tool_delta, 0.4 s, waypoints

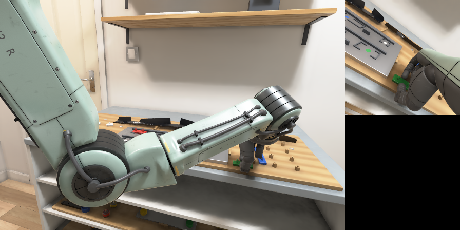R 220 297 523, -1 99 13, 31 -12 94, 6, tips 22 37 128, 24 73 131, 8 52 81, -13 49 73. Base. Camera 312, 1 27 96, 100 -3 0

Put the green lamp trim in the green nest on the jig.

R534509479500500500494t500505498i500495498m500500495r500501496 B500500500
